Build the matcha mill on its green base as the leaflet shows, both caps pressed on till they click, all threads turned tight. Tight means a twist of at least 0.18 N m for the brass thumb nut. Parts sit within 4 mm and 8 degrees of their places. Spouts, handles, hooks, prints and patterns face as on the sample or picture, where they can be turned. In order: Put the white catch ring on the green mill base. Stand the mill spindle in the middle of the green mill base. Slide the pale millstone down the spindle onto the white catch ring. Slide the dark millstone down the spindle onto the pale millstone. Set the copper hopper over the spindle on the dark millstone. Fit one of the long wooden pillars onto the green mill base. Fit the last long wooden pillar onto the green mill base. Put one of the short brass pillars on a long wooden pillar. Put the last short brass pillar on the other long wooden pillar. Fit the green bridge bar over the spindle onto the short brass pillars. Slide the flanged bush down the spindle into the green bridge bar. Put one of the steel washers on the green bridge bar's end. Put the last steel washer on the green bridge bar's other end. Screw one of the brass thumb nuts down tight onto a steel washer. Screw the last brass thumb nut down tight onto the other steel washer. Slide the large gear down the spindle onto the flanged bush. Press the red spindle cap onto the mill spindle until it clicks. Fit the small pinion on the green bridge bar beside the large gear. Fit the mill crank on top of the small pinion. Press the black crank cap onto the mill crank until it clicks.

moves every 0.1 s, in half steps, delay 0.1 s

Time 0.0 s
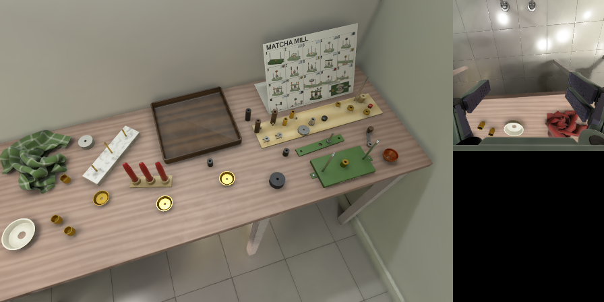C560 R335686219499600500403499477120e419658216

hold
R500494500
R500482500e500482500
R500464500e500464500
R500450500e500452500
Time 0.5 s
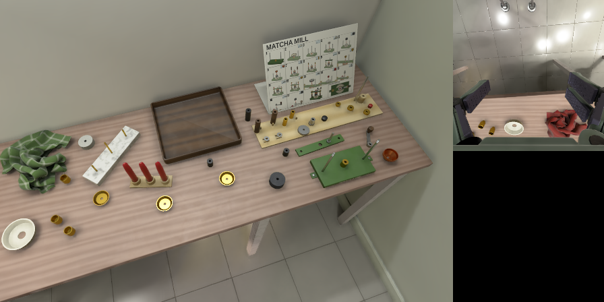C560 R335684219499600500403499477120e419657216

R500446500e497452499
R500450500e497454499
R500458500e500458500
R500466500e503460501
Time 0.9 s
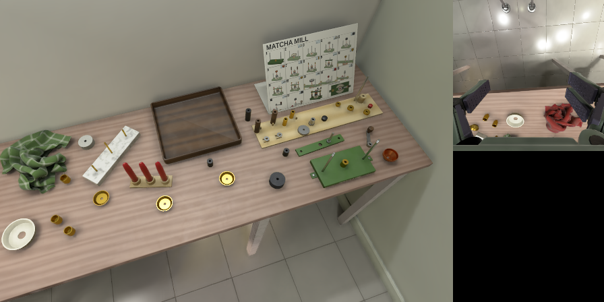C560 R335673219499600500403499478120e418647216

R500480500e504470502
hold
hold
hold
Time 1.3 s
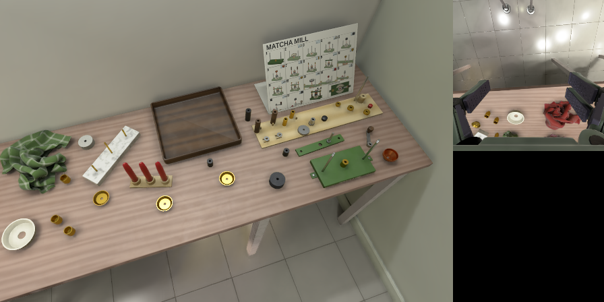C560 R335669219499600500403499477120e419641217

hold
hold
R500500500 B502498498
B507494494
B514487489
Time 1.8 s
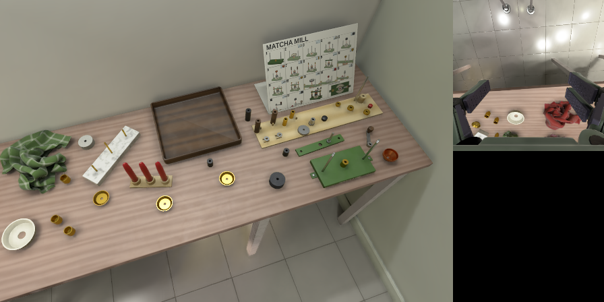C560 R335669219500600500403500478120e419641217

B522481483
B528474478
B534469472
B539464468
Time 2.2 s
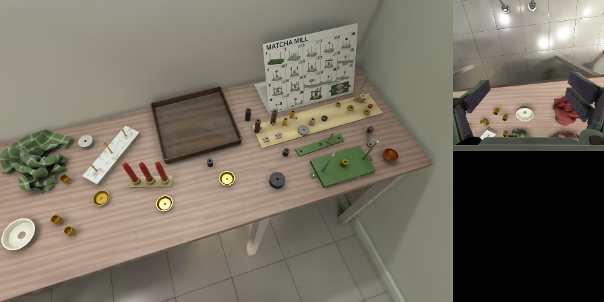C560 R345669231500600500402500482120e430641225

B543460465
B545457463
B547456462
B548455461
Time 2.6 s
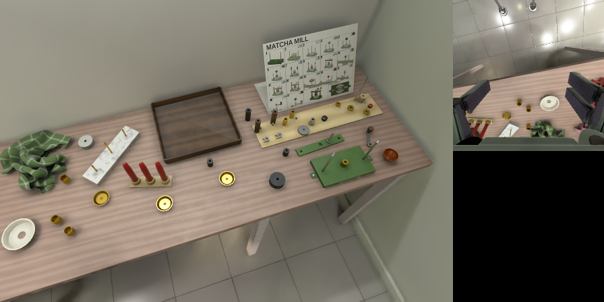C560 R371669255500600500400500492120e455641241

B548455461
B546456462
B544459463
B541462466
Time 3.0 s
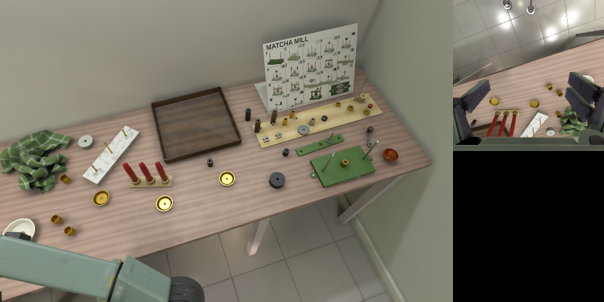C560 R399669277499600500400499502120e485641256

B536467470
B530472476
B524478480
B518483485
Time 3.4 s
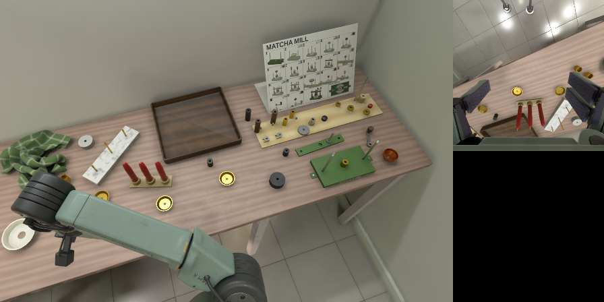C560 R431669296499600500401499512120e509641265

B511491491
hold
hold
hold
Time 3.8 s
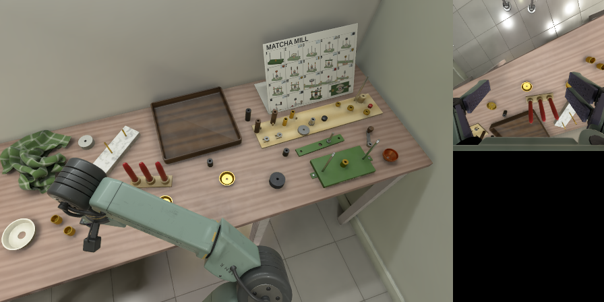C560 R440669301499600500401499515120e518641267

hold
hold
hold
R480508502500504500500
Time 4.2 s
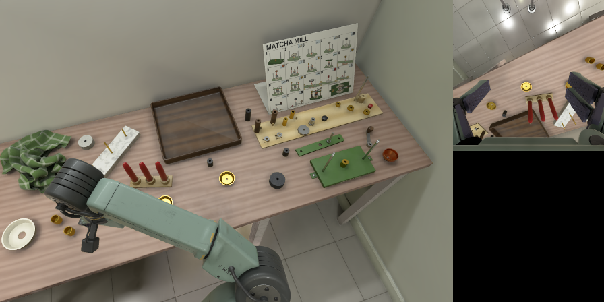C560 R440669300499600500401499515120e517641267

R458520503500510500500
R432532506500516500500e459502549
R414542507500520500500e443520574
R401548508500522500500e432520578
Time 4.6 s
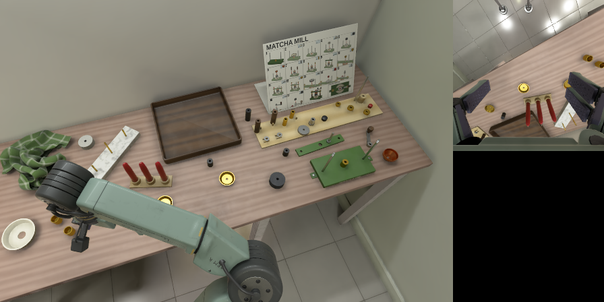C560 R432673301500600500402500521120e513640272

R401546508500522500500e426518572
R400544506501522502500e422518565
R401546508501522502500e418526563
R399548509501522502500e414528558
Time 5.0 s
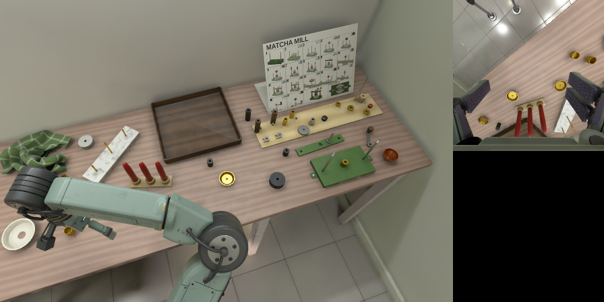C560 R412682303500600500407500536120e498644288

R399548509501522502500e414518547
R401546508501522502500e412524543
R401546508501522502500e408534541
R399548509501524502500e406530533
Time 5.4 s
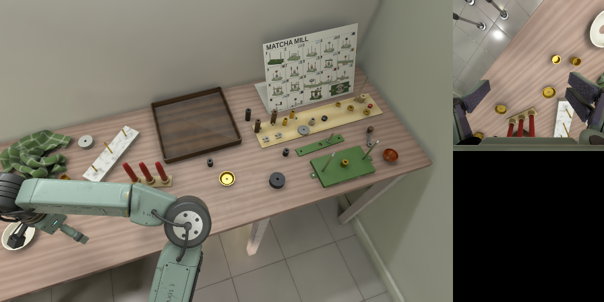C560 R391692305501600500414501550120e479648298

R399548509501524502500
R401546508501522502500
R399548509501522502500
R400546511501522502500
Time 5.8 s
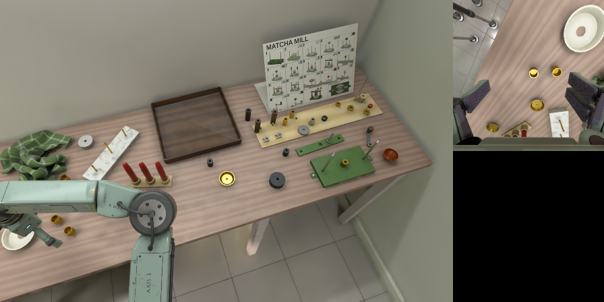C560 R370702307501600499423501564120e459653304

R400546511504522502500
R401546508503522501500
R402546510501522502500
R402550510501522502500
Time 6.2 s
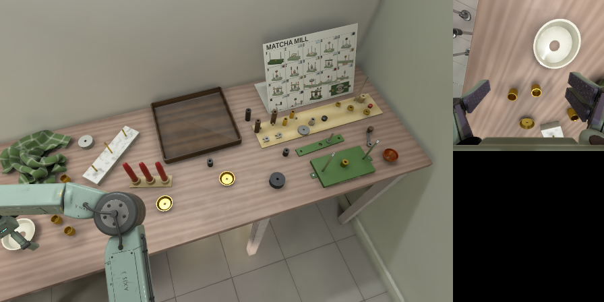C560 R353711309501600500433501574120e439657304

R411552509502520503500
R441550506501514502500
R475544505
R496528505
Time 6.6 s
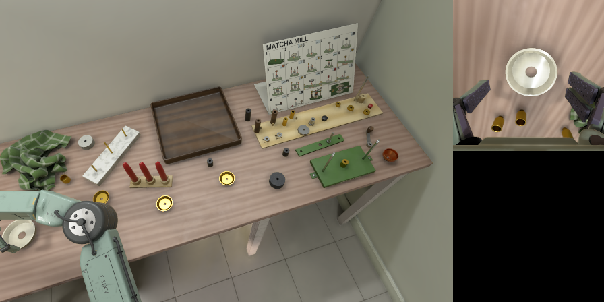C560 R333722310501600499445501583120e422664301

hold
R501500502501500502500
hold
hold
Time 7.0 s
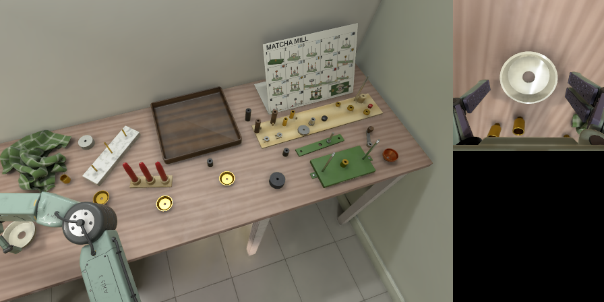C560 R332726311501600500445501584120e422666301

R501512502
R503524501
R504530502
R501524502
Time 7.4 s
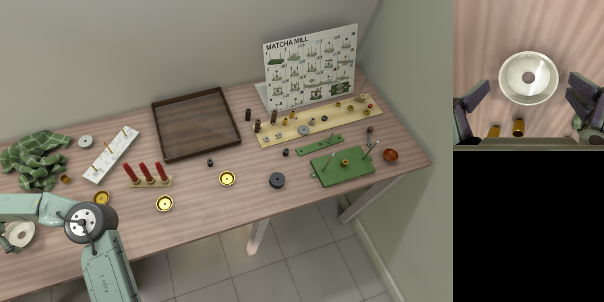C560 R332728311500600500445500584120e422667302

R500514500
hold
hold
R500500500501500502478
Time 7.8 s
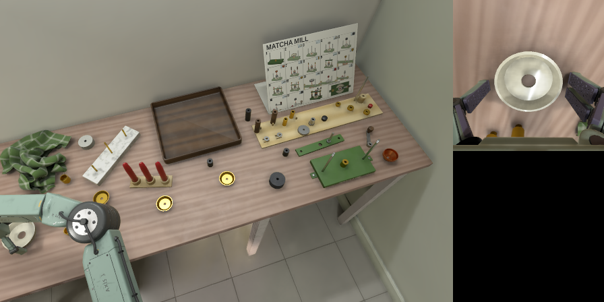C560 R333731311500600500445500584120e422668302

hold
hold
hold
hold
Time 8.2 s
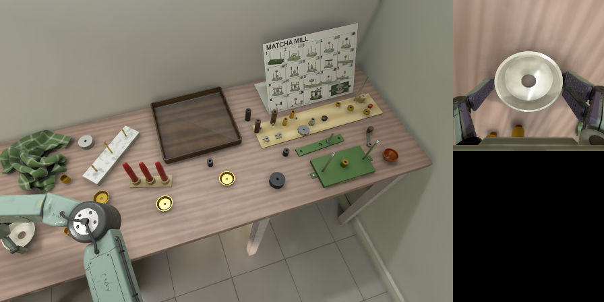C560 R333731311500600500445499584109e423668302

hold
hold
R500500500500500500497
R500500500500500500497
R500500500500500500497
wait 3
R500478500
R506454499500502500500
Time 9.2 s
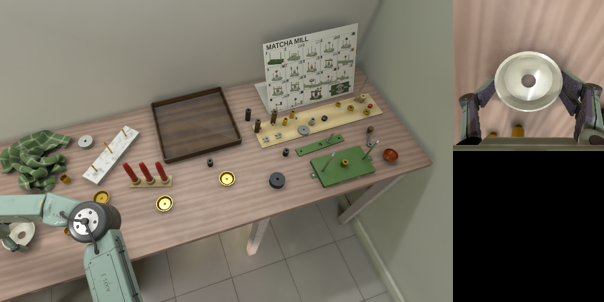C560 R333731311500600500445499584100e423668302

R536440498500506500500
R570444494499510498500
R598454495500512500500
R611464492500514500500
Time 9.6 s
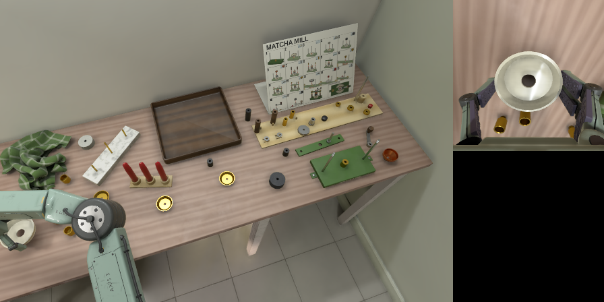C560 R340721311500600501449499586100e430662303

R613472493499514498500
R614474490497516499500e611490508
R614476490497516499500e610508507
R617476491499516498500e612504498
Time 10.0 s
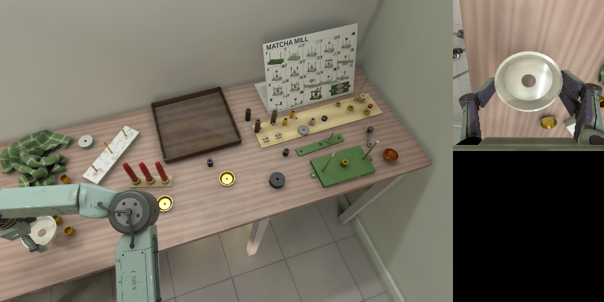C560 R362715309499600501458499591100e453657305

R612474491499514498500
R615474492499514498500
R612474491497514499500
R615474492497516499500
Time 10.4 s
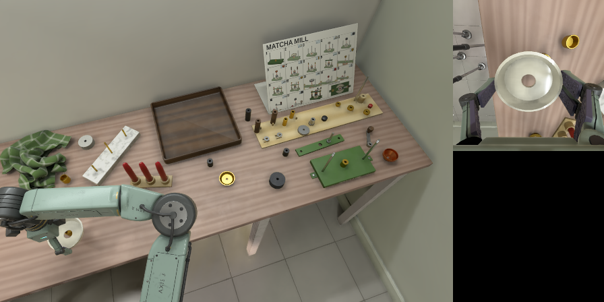C560 R385710306499600501467499595100e476656303

R614474490499516498500
R615474492498516497500
R615474492499514498500
R612476491497514499500
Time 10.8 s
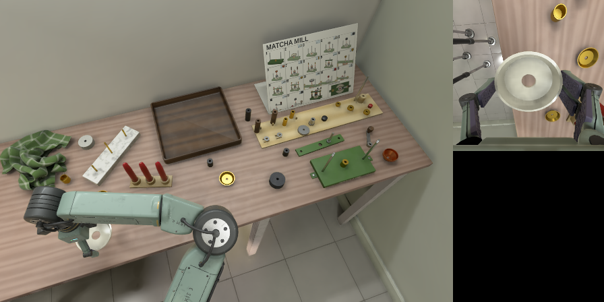C560 R409705304499600501478499598100e498655293

R617474491499516498500
R617474491499516498500e589498414
R615474492499514498500e585500410
R615474492497514499500
